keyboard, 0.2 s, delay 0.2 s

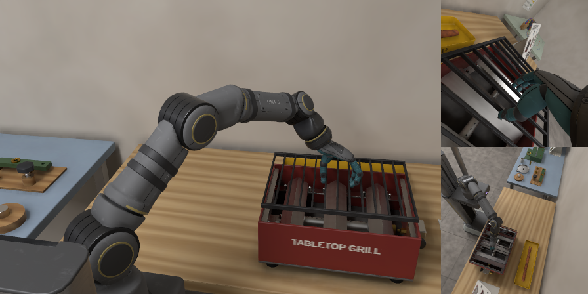R 257 611 957, -1 100 0, 98 1 -21, 53, tips 13 6 105, 20 71 105, 5 72 105. Base. Camera 1621, -2 47 88, 100 4 0

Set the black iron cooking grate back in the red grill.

> x15
